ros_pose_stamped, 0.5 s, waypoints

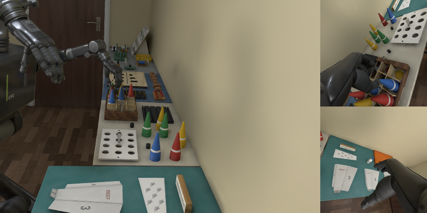R 399 -320 436, 0 0 -100, 99 -15 0, 96, tips 15 -12 123, 21 106 124, 4 106 125, -13 107 122, -28 104 102. L 360 426 165, 9 1 -100, -93 35 -8, 25, tips 15 -27 124, 23 -67 125, 6 -67 125, -10 -42 64, -22 -39 58. Base. Camera 819 -1018 680, -12 92 -38, 98 17 10
right_pose: {position: {x: 0.3986, y: -0.3201, z: 0.4357}, orientation: {x: -0.758, y: -0.652, z: -0.002, w: 0.000}}
right_gripper: {position: 0.0960}
right_thumb: {thumb_x: 0.0150, thumb_y: -0.0120, thumb_z: 0.1231}
right_index: {index_x: 0.0211, index_y: 0.1056, index_z: 0.1242}
right_middle: {middle_x: 0.0039, middle_y: 0.1063, middle_z: 0.1253}
right_ring: {ring_x: -0.0125, ring_y: 0.1067, ring_z: 0.1216}
right_little: {little_x: -0.0281, little_y: 0.1044, little_z: 0.1022}
left_pose: {position: {x: 0.3595, y: 0.4260, z: 0.1649}, orientation: {x: -0.570, y: 0.820, z: -0.020, w: 0.041}}
left_gripper: {position: 0.0253}
left_thumb: {thumb_x: 0.0149, thumb_y: -0.0268, thumb_z: 0.1240}
left_index: {index_x: 0.0234, index_y: -0.0674, index_z: 0.1252}
left_middle: {middle_x: 0.0060, middle_y: -0.0669, middle_z: 0.1252}
left_ring: {ring_x: -0.0099, ring_y: -0.0418, ring_z: 0.0638}
left_little: {little_x: -0.0218, little_y: -0.0392, little_z: 0.0582}
base: {forward: 0.0000, left: 0.0000, turn_left: 0.000}

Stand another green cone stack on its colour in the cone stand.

right_pose: {position: {x: 0.4004, y: -0.3204, z: 0.4348}, orientation: {x: -0.758, y: -0.652, z: -0.001, w: 0.001}}
left_pose: {position: {x: 0.5155, y: 0.3058, z: 0.1649}, orientation: {x: -0.523, y: 0.852, z: -0.023, w: 0.022}}
left_gripper: {position: 0.0251}
left_thumb: {thumb_x: 0.0151, thumb_y: -0.0275, thumb_z: 0.1241}
left_ring: {ring_x: -0.0098, ring_y: -0.0400, ring_z: 0.0658}
left_little: {little_x: -0.0207, little_y: -0.0392, little_z: 0.0599}
